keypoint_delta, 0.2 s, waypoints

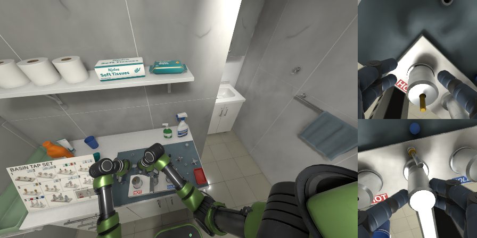R -167 738 292, 9 100 -4, 100 -8 5, 24, tips 0 -17 142, 12 23 146, -12 23 146. L -303 760 294, 0 100 0, 69 0 72, 52, tips 0 35 146, 12 -34 147, -12 -34 147. Base. Camera 1793, 0 69 73, 100 0 0

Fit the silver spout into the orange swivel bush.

R502521500516499498487502497t500536479i500466485m500465485 L499500501504500503498500496t500500500i500500500m500500500 B500500500
